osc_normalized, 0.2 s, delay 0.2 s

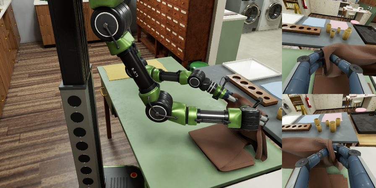R 735 -217 1022, 79 35 -51, 40 -91 -2, 0, tips 0 -8 143, 12 8 145, -12 9 145. L 680 -44 1021, 84 20 -50, 25 -97 4, 0, tips 0 8 143, 12 -9 145, -12 -8 145. Base. Camera 136 -1063 1687, 5 85 -52, 100 -6 0

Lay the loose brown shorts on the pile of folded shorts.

[-0.103, -0.030, -0.081, -0.011, 0.017, -0.001, 1.00, 0.000, 0.000, 0.000, 0.000, 0.000, 0.000, 0.000, 0.000, 0.000, -0.101, -0.031, -0.085, -0.011, 0.018, 0.001, 1.00, 0.000, 0.000, 0.000, 0.000, 0.000, 0.000, 0.000, 0.000, 0.000, 0.000, 0.000, 0.000]
